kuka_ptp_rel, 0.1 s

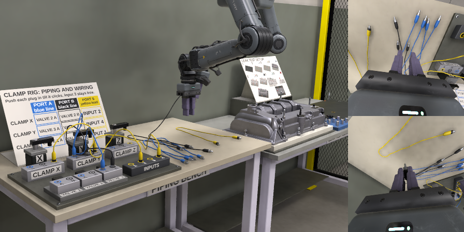R joints -23 18 -31 116 -20 -73 5, 242 -70 194, 15 19 -97, -77 64 0, 12. L joints -37 18 -19 119 -10 -82 13, 165 191 168, -5 4 -100, 38 92 2, 21. Torso joints 773. Base. Camera -476 1739 537, 40 -89 -22, -91 -42 2

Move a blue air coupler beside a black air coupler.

R: PTP_REL {A1 -0.02, A2 0.04, A3 -0.06, A4 0.01, A5 0.05, A6 0.02, A7 0.02}
R: GRIP(0.3)
L: PTP_REL {A1 2.05, A2 -0.61, A3 -0.57, A4 -3.59, A5 -0.54, A6 -2.20, A7 -0.78}
